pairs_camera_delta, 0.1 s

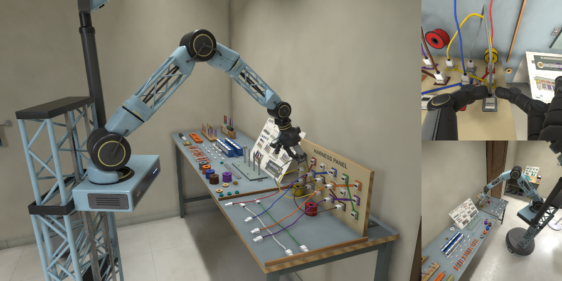R 413 90 1484, 39 82 41, -34 -28 90, 12, tips 0 -19 158, 30 125 157, 0 16 160, -30 125 157. Base. Camera 719, -4 -96 -29

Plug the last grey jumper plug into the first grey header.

position x=+1 y=+0 z=+0 grip=-7 thumb thumb_x=+0 thumb_y=+3 thumb_z=+0 index index_x=+0 index_y=+0 index_z=+0 middle middle_x=+0 middle_y=-5 middle_z=+0 ring ring_x=+0 ring_y=+0 ring_z=+0 | base forward=+0 left=+0 turn_left=+0.0
